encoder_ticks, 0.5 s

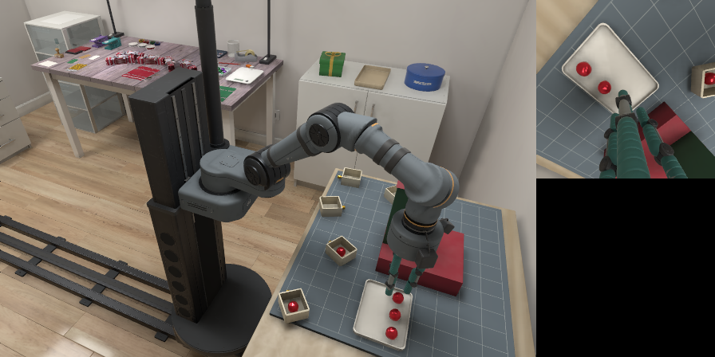R joints 6 16 37 69 -26 89 43, 619 -176 77, 0 0 -100, -100 1 0, 36. Torso joints 666. Base. Camera 561 -795 804, -32 73 -61, 92 40 0
2117,2225,2468,2829,1752,3061,2534,36,666,0,0,2048

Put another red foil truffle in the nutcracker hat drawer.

2110,2221,2498,2810,1764,3040,2553,36,666,0,0,2048
